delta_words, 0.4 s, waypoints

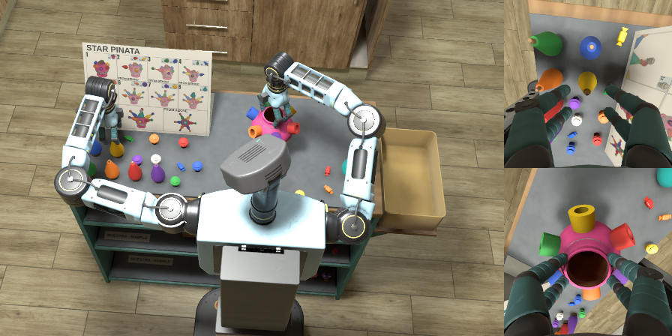R 130 1502 1130, 1 100 0, 52 0 -85, 52, tips 19 -35 131, 19 34 131, -19 35 131, -19 -36 131. L -385 1569 1088, 0 100 0, -2 0 100, 48, tips 19 32 131, 19 -32 131, -19 -32 131, -19 32 131. Base. Camera 2566, 3 85 52, 100 -4 0

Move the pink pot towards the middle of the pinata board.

R left 29 down 26 near 12 tipleft 1 close 15t500511498i500483497m500482497r500519497 L right 0 close 1i500499500m500499500r500501500 B500500500
